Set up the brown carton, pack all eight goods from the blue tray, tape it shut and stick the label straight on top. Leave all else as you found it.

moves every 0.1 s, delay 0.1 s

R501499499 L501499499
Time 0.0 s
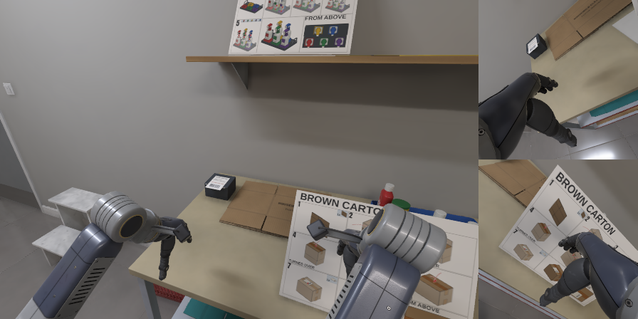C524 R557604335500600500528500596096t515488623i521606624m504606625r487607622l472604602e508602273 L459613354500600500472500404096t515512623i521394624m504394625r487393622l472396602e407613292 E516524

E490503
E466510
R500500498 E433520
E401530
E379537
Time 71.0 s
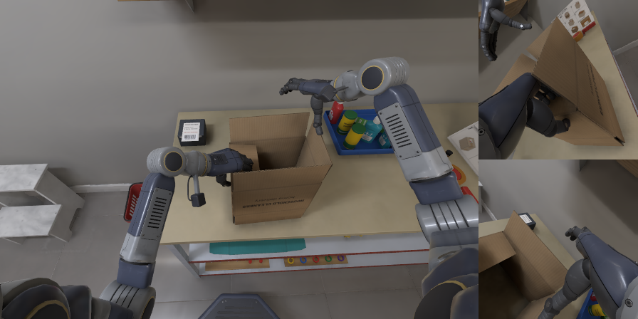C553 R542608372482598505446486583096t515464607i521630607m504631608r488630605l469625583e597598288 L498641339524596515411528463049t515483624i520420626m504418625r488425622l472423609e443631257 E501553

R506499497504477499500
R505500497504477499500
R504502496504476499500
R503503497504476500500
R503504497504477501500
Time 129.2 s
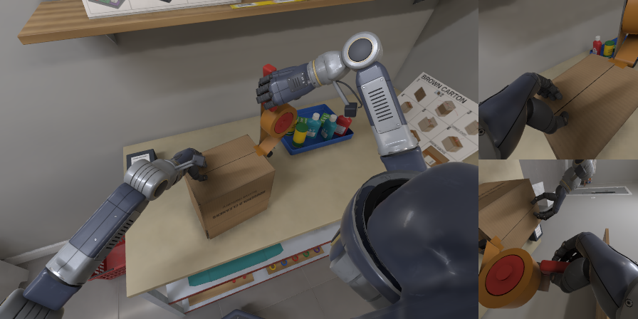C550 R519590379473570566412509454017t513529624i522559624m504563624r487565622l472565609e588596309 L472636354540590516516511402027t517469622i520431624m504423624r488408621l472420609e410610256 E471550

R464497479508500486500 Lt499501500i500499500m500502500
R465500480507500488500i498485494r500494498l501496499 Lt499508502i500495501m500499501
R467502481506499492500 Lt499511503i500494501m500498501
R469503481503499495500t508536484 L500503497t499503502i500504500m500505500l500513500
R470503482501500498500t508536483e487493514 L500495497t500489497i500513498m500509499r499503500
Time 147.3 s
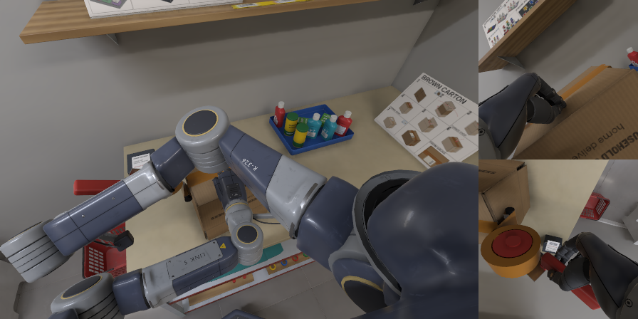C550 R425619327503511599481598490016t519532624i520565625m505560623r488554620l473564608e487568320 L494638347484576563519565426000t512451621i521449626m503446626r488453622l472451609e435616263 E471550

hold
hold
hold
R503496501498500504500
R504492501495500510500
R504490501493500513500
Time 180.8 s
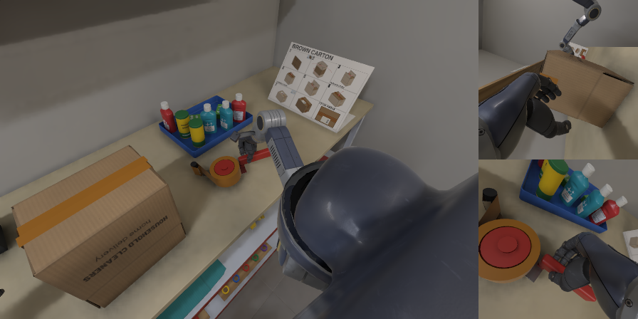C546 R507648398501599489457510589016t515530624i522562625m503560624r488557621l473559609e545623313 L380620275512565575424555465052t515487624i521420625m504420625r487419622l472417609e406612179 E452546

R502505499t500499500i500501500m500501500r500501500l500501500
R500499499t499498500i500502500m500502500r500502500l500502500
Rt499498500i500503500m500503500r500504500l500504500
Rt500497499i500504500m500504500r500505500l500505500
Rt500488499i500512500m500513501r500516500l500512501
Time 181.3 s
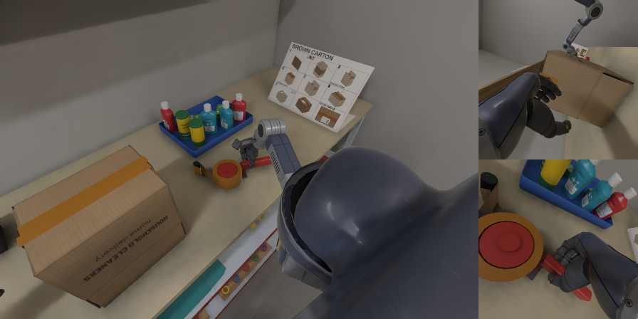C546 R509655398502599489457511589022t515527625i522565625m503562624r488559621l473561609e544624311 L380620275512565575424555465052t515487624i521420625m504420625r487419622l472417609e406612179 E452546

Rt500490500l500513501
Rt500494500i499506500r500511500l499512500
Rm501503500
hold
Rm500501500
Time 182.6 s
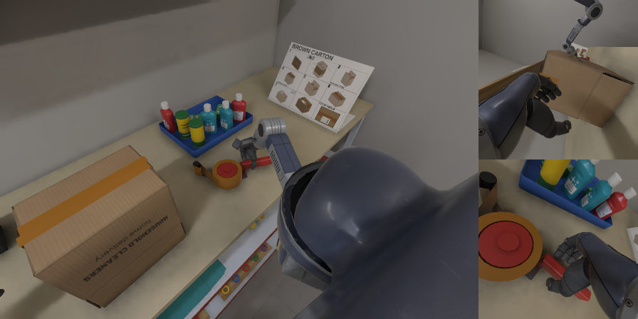C546 R509655399503599489457511589044t515517624i521576625m504576625r488576621l472579609e545624312 L380620275512565575424555465052t515487624i521420625m504420625r487419622l472417609e406612179 E452546

R500481499
R500463499
R501456499
R501460499
R500475499
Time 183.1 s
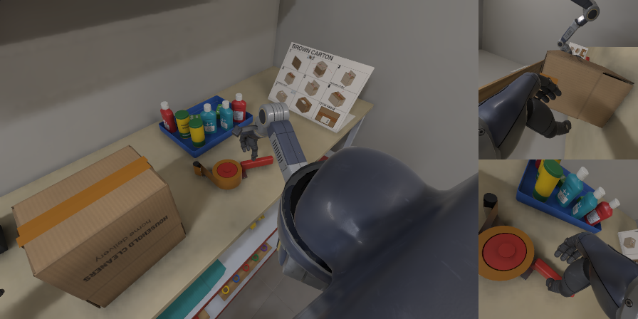C546 R509643398503599489457511590044t515517624i521576625m504576625r488576621l472579609e546621316 L380620275512565575424555465052t515487624i521420625m504420625r487419622l472417609e406612179 E452546

hold
hold
R501500500
R499498498501499500500t500496500i500505500m500504500r500504500l500504500
R488490488508494500500
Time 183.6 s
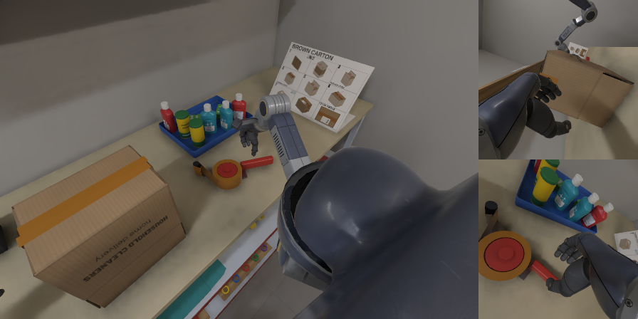C546 R509637399503599489457511589044t515517624i521576625m504576625r488576621l472579609e546619319 L380620275512565575424555465052t515487624i521420625m504420625r487419622l472417609e406612179 E452546

R475484478515488500500
R465489471518484502500e494518470
R461498469516483504500
R464502472514482506500
R469502477512480507500
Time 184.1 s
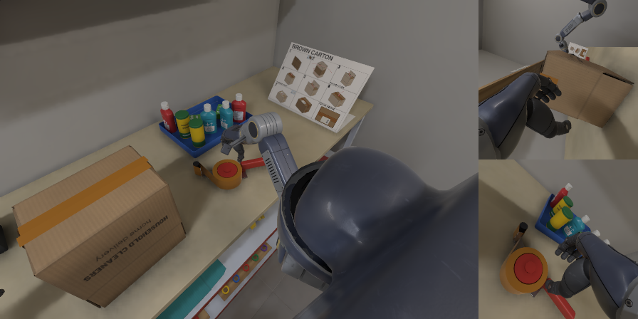C546 R495633389500599514438489578052t515513624i521581625m503580625r488580621l472583609e543627306 L380620275512565575424555465052t515487624i521420625m504420625r487419622l472417609e406612180 E452546

R474500482511480507500
R478499484510480507500
R482499486510479507500
R484499488509479507500
R486499490508479507500
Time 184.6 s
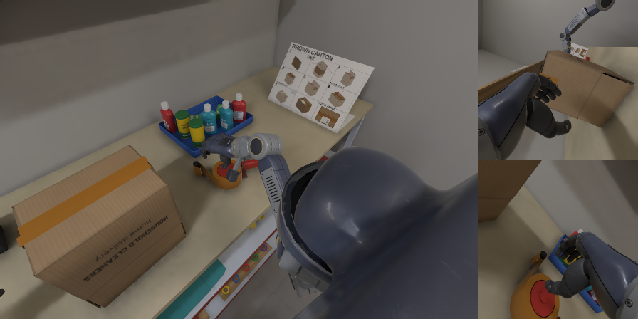C546 R478632379476592531416464540052t515513624i521581625m504580625r488580621l472583609e539632293 L380620275512565575424555465052t515487624i521420625m504420625r487419622l472417609e406612180 E452546

R488499491508478506500
R490499492507478506500
R491499492506477505500e511494516
R491499493506477505500e512492520
R492499494506477505500e509491522
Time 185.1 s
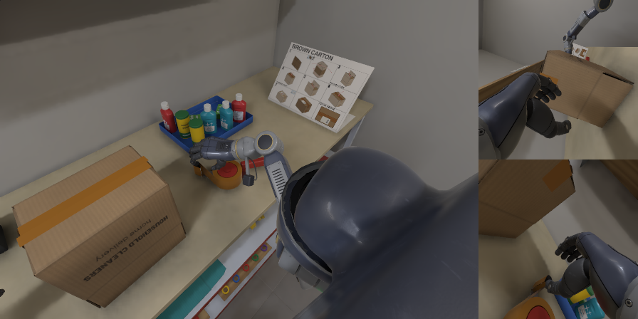C546 R471632374454584528412452498052t515513624i521581625m504580625r488580621l472583609e542631296 L380620275512565575424555465052t515487624i521420625m504420625r487419622l472417609e406612180 E452546

R492499494506477505500e507490525
R493499494506477505500e505488526
R494499494505477505500e503486528
R495498495505477505500
R495499496505478505500
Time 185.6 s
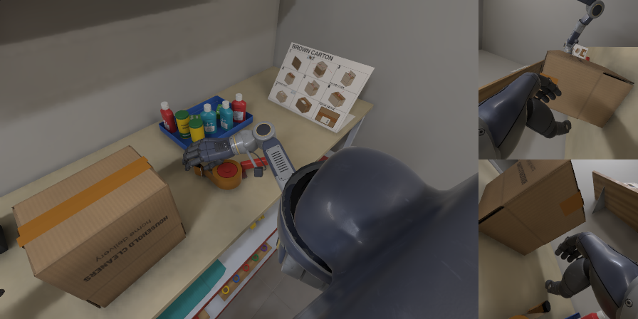C546 R466631371438577515425447460052t515513624i521581625m504580625r488580621l472583609e545625310 L380620275512565575424555465052t515487624i521420625m504420625r487419622l472417609e406612179 E452546

R495499496504478506500
R495498496504477506500
R495498497504477506500
R495498497504477506500
R496498497503479506500
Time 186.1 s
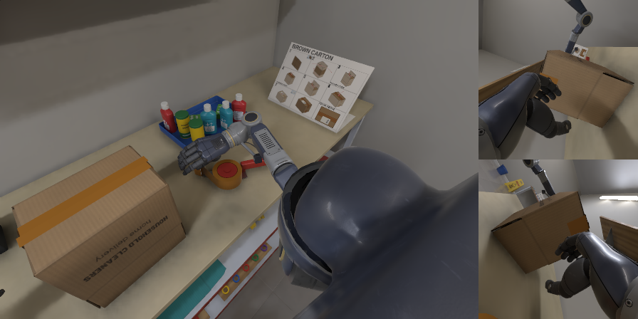C546 R463630368428568489460445427052t515513624i521581625m504580625r488580621l472583609e540615326 L380620275512565575424555465052t515487624i521420625m504420625r487419622l472417609e406612179 E452546

R498498498502488504500
hold
hold
R501499498500500500500
hold
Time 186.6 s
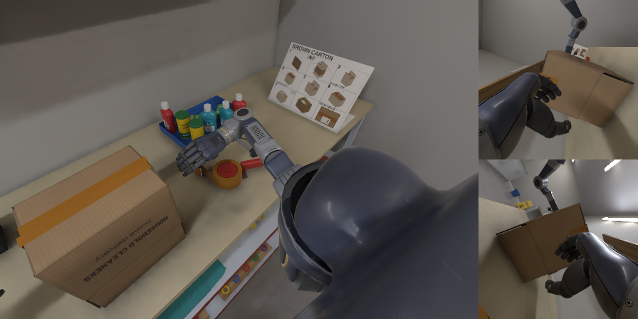C546 R462630367427565479474445420052t515513624i521581625m504580625r488580621l472583609e535609333 L380620275512565575424555465052t515487624i521420625m504420625r487419622l472417609e406612179 E452546

E508501
E531503
E564506
E595510
E614512
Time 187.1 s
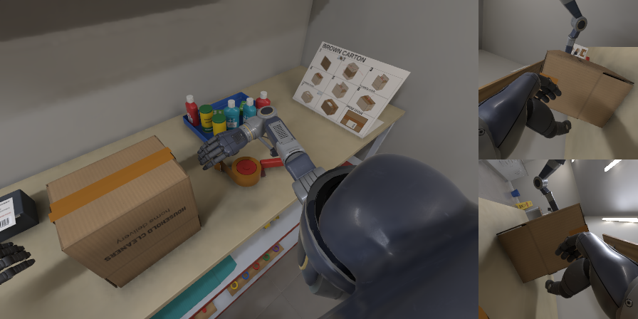C547 R484629371424565491462445426052t515513624i521581625m504580625r488580621l472583609e551609326 L389620294524565572419555478052t515487624i521420625m504420625r487419622l472417609e399612195 E461547

E615512
E599510
E567507
R500499499
hold
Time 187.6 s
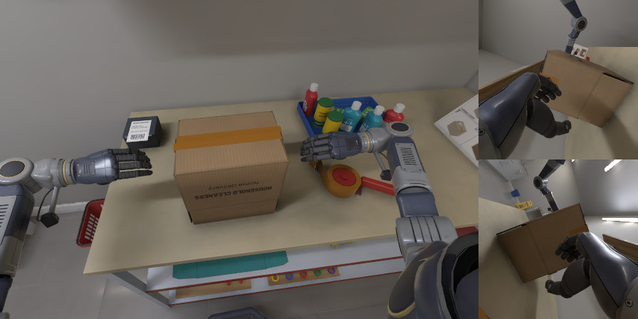C550 R554628362430565529431445453052t515513624i521581625m504580625r488580621l472583609e591608290 L433619340556565551419555520052t515487624i521420625m504420625r487419622l472417609e394611249 E490550

hold
hold
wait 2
R485499495500501500500 L513518504500502500500
R470498491500502500500e493517483 L526534508500503500500
R464499491500502500500e491517484 L534525507
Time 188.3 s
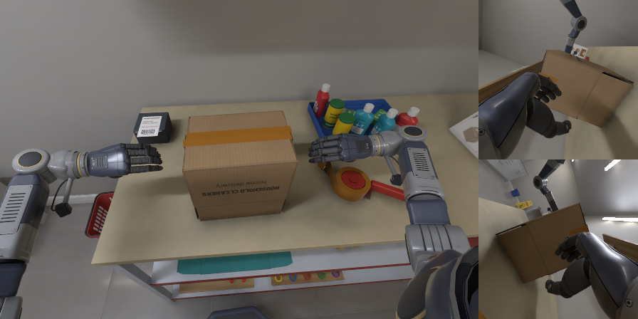C550 R558628359431565533428445457052t515513624i521581625m504580625r488580621l472583609e593609284 L441621344559565548420555525052t515487624i521420625m504420625r487419622l472417609e396612255 E493550

R465499493 L535507504
R470499495 L529500502
R478499496 L521499501501500500500e503502503
R488499498 L511499500
Rm501504501
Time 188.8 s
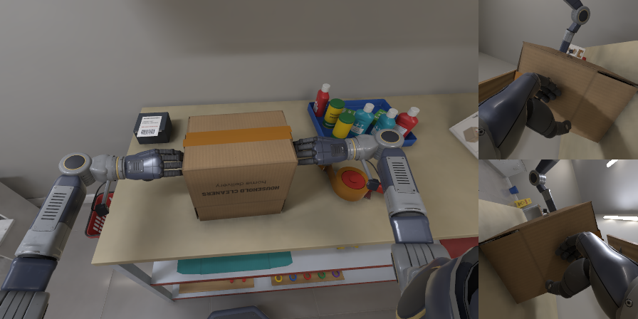C550 R541627356432565534427445459051t515513624i521581625m503577624r488580621l472583609e588616279 L456628347560565547420555526051t515487624i521420625m504423625r487419622l472417609e401615258 E493550

Rm501507502 Lm500494501
Rm501509503 Lm500492501
R496500498m501510503 L504499499m500491501
R496492498m501510502 L504491499m500490501
R496483498m500512502 L504482499i501499501m500489502
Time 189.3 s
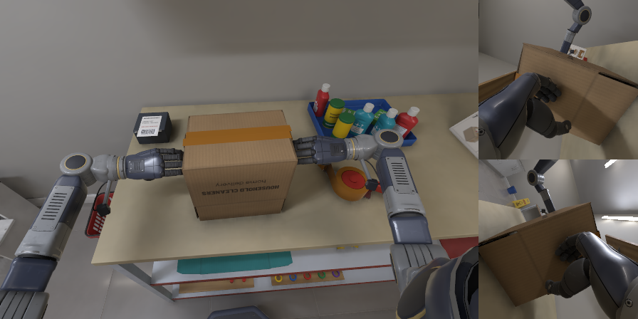C550 R541627356431564534428444459050t515513624i521580625m504575625r488580621l472583609e587616279 L457627347560564547421555526049t515487624i521421625m504425624r487419622l472417609e401615258 E493550

R496479498498499499500m500513501 L504479498497501500500i501498501m500488502
R496481497495499499500m500514501 L504480498494501499500m500486502
R495485497491499499500m500515501 L504484498491501499500m499486501
R494488497487498500500m499516501e505490510 L503488497488501498500m499486501
R493493497484498500500m499516501 L502493497485502496500i500497500m499485501
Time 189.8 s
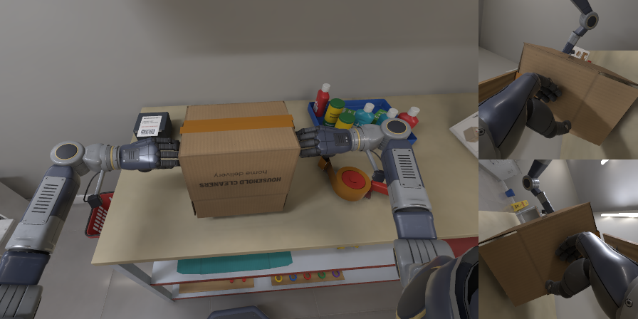C550 R541618355431567528428441463050t515513624i521580625m505576625r488580621l472583609e589614281 L457618347562567542422558522050t515487624i521421626m505424625r487419622l472417609e399612261 E493550

R492498496483498500500m499516501 L501497496483502496500m499485501e495490510
R490500496483498500500m500515501 L501499495483501496500m499485501e495491508
R489500495483499500500m500516501 L499499495483501496500i500498499m499485501
R488500494483499500500 L498499494483501496500
R488500493483498500500 L498500494483501497500m499485501
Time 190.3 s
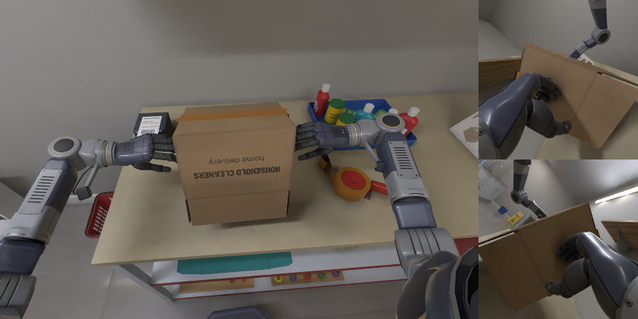C550 R539616353429570505430431482052t515513624i521581625m504579625r488580621l472583609e590611285 L455617345569570520428569504051t515487624i521420625m504421625r487419622l472417609e397608264 E493550

R487500493483498499500 L498500494483501497500
R486500494483499499500 L497499494483501496500m500486500
R485499493483499500500 L496499493483501496500
R485499493483499501500e498501502 L496499493483501496500i500499501e497496502
R485500492482500502500 L496499492483500495500m500488501e497498500
